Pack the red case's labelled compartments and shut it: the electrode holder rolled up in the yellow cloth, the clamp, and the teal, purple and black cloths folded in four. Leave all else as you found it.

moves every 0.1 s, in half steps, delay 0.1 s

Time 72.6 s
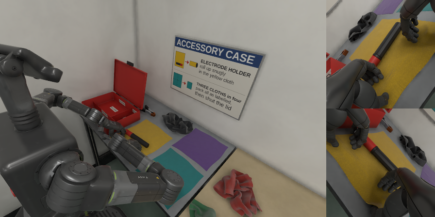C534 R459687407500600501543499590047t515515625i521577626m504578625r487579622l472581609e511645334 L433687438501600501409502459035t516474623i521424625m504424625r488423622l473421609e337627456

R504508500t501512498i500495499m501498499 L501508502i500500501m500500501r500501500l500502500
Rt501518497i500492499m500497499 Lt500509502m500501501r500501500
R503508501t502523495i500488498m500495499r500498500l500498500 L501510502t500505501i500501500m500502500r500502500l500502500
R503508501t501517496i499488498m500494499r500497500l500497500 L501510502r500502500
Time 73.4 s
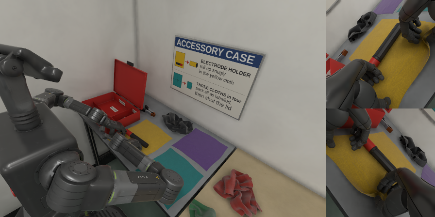C534 R460688408500600501543499590015t517539620i521569624m504569624r487569622l472570609e511645334 L434687439500600500409500459040t515481624i521427625m504426625r488427622l472425609e338627457

R502510496t499490503i500500501m500501501r500502500l500502500 L501506502t502473492i499515496m500507498r500502500l500502500
R501510497t499489502i500503501r500504500l500504500 L500506500t502481494i499514497m500507499r500503500l500503500
R503510498t499491501m500502501 L500506500t500493499i500508499r500505500l500504500
R503510498t499491501i500504501 L503506501t499505503i500500501r500505500l500505500
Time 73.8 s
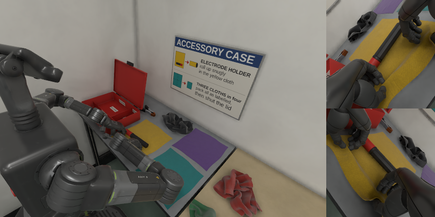C534 R460687409500600501543499591023t515530623i521567625m504569624r487570622l472572609e511645334 L435687439501600501409501459003t517454618i520440622m504432623r488432622l472431609e339627457

R504508500t499491501i500505501 L503508501t499508504i500499501m500503501r500505500l500505500
Rt500492501i500506501m500503501 Lt499508503r500504500l500504500
R503508501t500493501i500506501 L500508500t499507503i500496502
Ri500506501 L500508500t499506502r500502500l500502500
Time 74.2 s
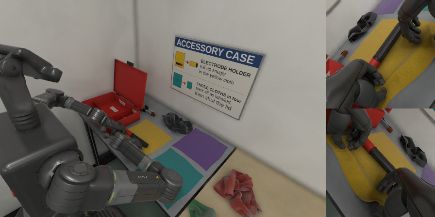C534 R461687409500600501542499591030t515524624i521568625m504569625r487571622l472573609e511644335 L435687440501600501409501459009t516462622i520441623m504435623r488438622l472436609e339627457

Rt500495501i500506501m500503501 Lt499506502i501496502
Lr500502500
Rt500498501i500503501m500502501r500498500l501498500 Ll500501500
Rt500505499i500498500m500499500r500495500l501495500 Lt500506501m500500501
Rt501510498i500496499m500498499
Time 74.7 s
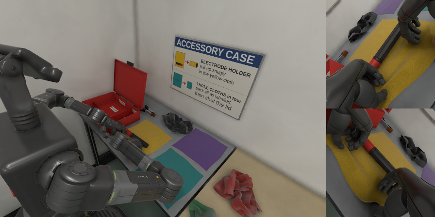C534 R461687409500600501543500591033t515522624i521570625m504570625r487570622l472572609e511644335 L435687440501600501409501459010t516464623i521441624m504436624r488441622l472438609e339627457

Rt501514497i500493499m500496499r500496500l500496500 Li500495501
Rt501514496i500492498m500496499 L499508498t500506502i500493502m500498501r500496500l500497500
Rt501509498i500493499r500498500l500498500 Lt499508502i500491502m500496501r500492500l500492500
Rt500502500m500498500r500498500l500498500 Lt499509502i500491502m500495501r500490500l500491500
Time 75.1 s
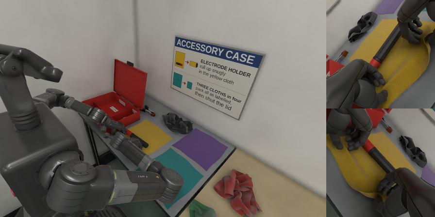C534 R461688410500600501543499590012t516538620i521564624m504566624r487565622l473567609e510644335 L436687440501600501409501459014t515466623i521440624m504435624r488437622l472435609e339627457

R501508495t499496502i500499501m500499501r500498500l500498500 L497506499t500510501i500490501m500495501
Rt499494503r500497500l500498500 Lt500511501i500490501m500496501
Rt499494502l500498500 Lt500510501i501491501m500497501r500498500
Rm500499500r500497500l500497500 Lt500508501i501493501m499497501
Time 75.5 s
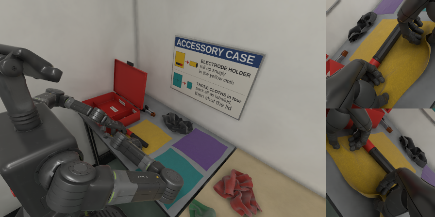C534 R461687410500600501543499590016t515533623i521564625m504565625r487562622l473564609e511644335 L435687440501600501409501459027t515474624i521433624m504432625r488431622l472429609e339627457

Rr500499500l500498500 Lt500502501i500496501m500498501r500502500l501502500
R501508497t500497501i500501501m500500501r500502500l500502500 Lt501493499i500502500m500501500r500505500l501504500
R502508499t500496501m500501501r500505500l500505500 Lt502481496i500508499m500504499
Rt500496501i500502501r500506500l500506500 Lt503470489i499515496m500508497
